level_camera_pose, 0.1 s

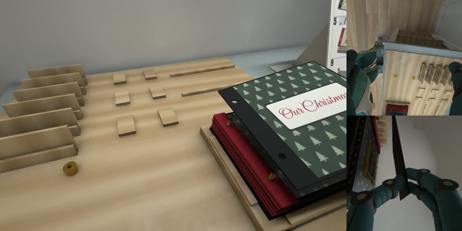R 246 122 114, -87 -11 48, 2 -98 -19, 0, tips 0 -6 144, 12 8 146, -12 7 147. L -385 -111 -44, 0 100 1, -38 -1 93, 126, tips 0 75 145, 12 -74 147, -12 -74 147. Base. Head -22 42. Camera 243, 0 67 74, 100 0 0
R562531278413489548502402481000t500500500i500500500m500500500 L404472239500600501462499593126t500500500i500500500m500500500 B500500500 E500500

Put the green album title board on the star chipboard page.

R562531279412490547501402481000t500518491i500485492m500483492
